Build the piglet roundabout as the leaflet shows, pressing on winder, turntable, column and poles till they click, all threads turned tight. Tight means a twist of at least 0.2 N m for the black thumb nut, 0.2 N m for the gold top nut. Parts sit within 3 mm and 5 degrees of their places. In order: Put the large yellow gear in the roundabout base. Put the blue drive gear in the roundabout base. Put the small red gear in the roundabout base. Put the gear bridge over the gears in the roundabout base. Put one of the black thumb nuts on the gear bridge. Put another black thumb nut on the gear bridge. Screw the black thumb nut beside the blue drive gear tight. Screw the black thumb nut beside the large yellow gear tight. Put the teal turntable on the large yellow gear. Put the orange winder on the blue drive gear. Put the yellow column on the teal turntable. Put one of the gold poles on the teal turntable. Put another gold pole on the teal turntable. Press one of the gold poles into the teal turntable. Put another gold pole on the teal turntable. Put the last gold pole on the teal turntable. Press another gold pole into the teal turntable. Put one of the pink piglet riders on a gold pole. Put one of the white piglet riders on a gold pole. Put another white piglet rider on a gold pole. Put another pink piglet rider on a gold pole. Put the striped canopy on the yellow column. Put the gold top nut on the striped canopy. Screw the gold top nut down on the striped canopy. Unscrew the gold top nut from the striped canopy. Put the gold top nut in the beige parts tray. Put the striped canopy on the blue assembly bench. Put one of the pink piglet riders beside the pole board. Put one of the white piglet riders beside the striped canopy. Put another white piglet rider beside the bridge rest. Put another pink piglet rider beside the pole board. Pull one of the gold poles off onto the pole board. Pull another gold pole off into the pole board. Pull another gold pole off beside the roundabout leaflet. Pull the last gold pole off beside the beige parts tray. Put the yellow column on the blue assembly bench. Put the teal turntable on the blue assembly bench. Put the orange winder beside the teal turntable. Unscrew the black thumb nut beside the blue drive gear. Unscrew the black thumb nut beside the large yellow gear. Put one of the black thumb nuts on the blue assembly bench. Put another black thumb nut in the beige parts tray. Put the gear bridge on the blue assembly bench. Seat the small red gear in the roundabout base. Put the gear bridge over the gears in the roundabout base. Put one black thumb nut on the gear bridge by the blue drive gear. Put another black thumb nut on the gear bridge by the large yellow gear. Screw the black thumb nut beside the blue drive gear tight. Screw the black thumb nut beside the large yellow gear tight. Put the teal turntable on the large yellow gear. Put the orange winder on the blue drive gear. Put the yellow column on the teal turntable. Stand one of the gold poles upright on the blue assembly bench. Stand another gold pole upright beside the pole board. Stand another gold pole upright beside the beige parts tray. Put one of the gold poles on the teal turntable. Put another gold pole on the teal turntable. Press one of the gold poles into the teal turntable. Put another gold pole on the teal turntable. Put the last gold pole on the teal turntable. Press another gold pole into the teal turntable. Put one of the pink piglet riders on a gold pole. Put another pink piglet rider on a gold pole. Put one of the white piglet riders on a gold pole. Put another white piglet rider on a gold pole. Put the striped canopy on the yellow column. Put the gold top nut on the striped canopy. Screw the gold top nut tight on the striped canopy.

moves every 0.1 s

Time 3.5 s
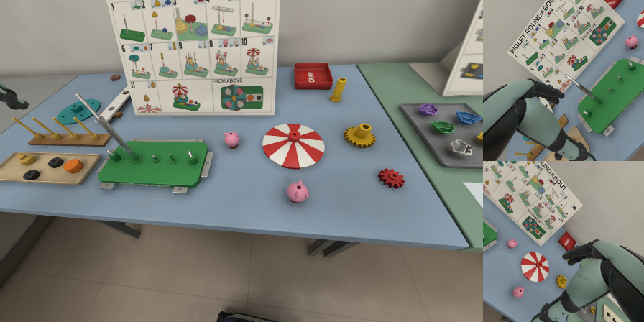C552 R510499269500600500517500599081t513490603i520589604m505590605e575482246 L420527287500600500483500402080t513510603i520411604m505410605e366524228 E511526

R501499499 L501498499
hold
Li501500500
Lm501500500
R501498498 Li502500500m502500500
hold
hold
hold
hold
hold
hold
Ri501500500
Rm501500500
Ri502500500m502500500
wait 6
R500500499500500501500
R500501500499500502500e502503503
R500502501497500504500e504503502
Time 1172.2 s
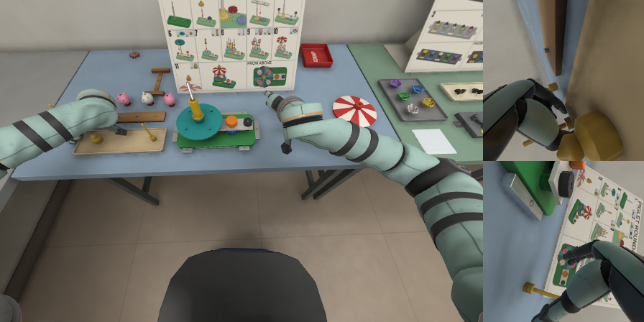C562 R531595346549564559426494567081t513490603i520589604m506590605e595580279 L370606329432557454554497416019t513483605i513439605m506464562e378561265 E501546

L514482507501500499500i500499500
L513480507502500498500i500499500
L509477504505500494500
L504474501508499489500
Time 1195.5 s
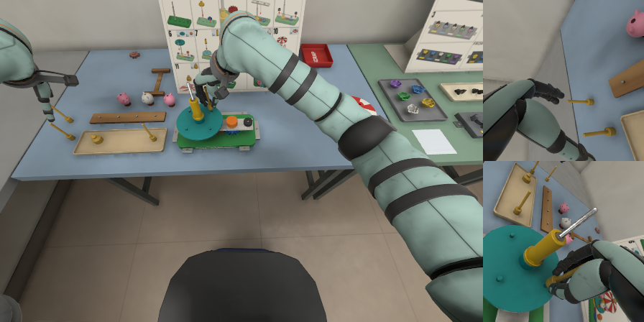C562 R478586340501600501415500552008t513530604i520551605m505549605e559567295 L376580332465591477555500416080t513510603i520411604m505410605e371543255 E501546

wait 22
Ri498492497m500497499
hold
hold
hold
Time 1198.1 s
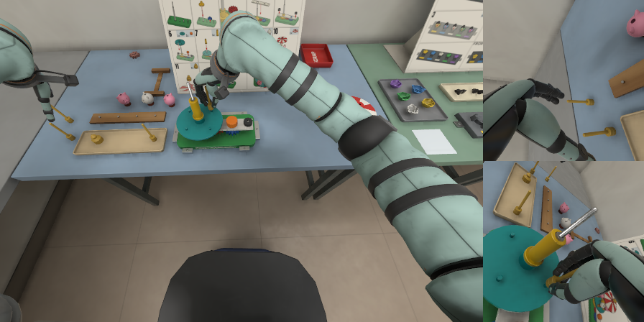C562 R478586340501600501415500552008t513530604i520551605m505549605e559567295 L376580332465591477555500416080t513510603i520411604m505410605e371543255 E501546

hold
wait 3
R502501499499500502500
R502503500497500505500
R502504501
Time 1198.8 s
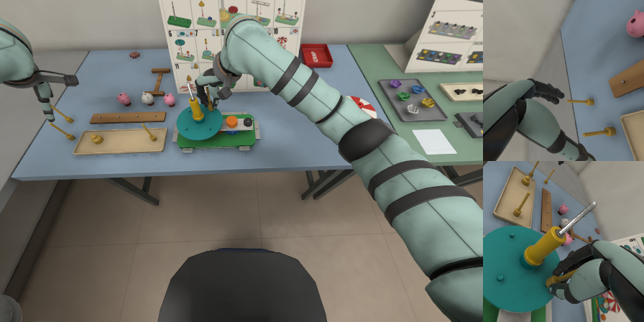C562 R478588340496600498415498552008t513530604i520551605m505549605e559569295 L376580332465591477555500416080t513510603i520411604m505410605e371544255 E501546

R502504500
R501503498
R501503498
hold
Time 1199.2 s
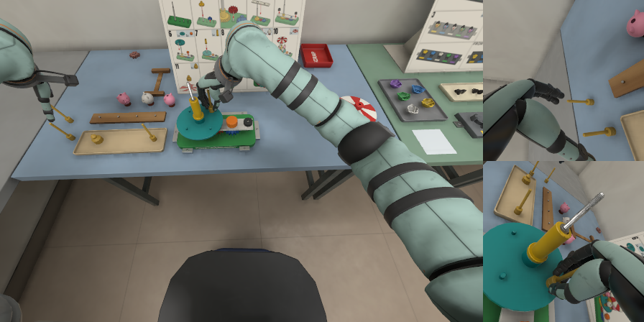C562 R478589340496600499415497552008t513530604i520551605m505549605e560570294 L376580332465591477555500416080t513510603i520411604m505410605e371544255 E501546

R501500499
hold
hold
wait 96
Rt500510497m500498500
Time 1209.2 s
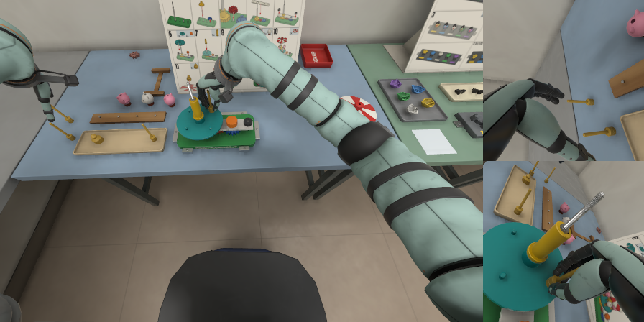C562 R478589341496600499415497552008t513530604i520551605m505549605e560570294 L376580332465591477555500416080t513510603i520411604m505410605e371544255 E501546

hold
hold
hold
hold
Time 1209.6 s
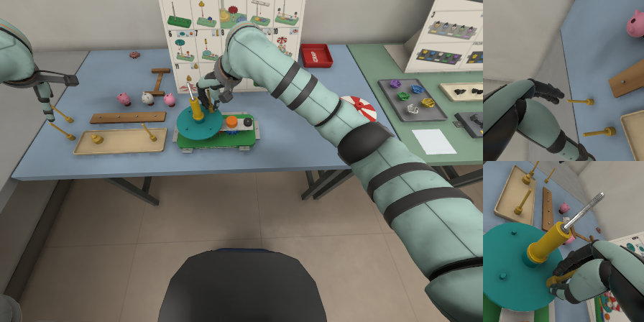C562 R478589341496600499415497552008t512530604i520551605m505549606e560570294 L376580332465591477555500416080t513510603i520411604m505410605e371544255 E501546

hold
hold
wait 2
Rt502510497i499493498m500497499
hold
